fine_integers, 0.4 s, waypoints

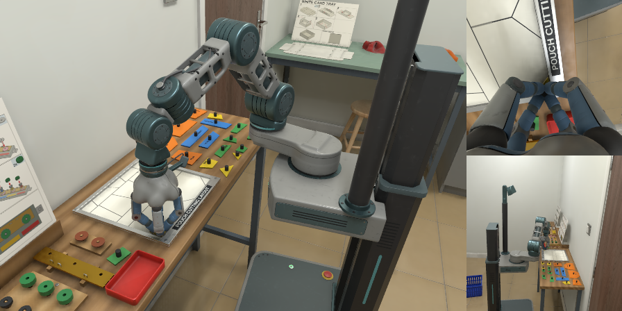R 392 353 34, 0 0 -100, -45 89 0, 6, tips 0 -12 156, 13 0 157, 0 13 157, -13 0 157. Base. Camera 66 929 634, 22 -82 -53, -96 -27 3
39231,35335,3365,7262,-30520,-15,633,0,-1239,15627,1260,0,15686,0,1294,15693,-1269,0,15657,0,0,0

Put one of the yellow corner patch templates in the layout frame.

38848,35774,3251,7281,-30523,-25,0,0,-26,14933,-819,0,14345,0,-854,14330,829,0,14303,2,0,2
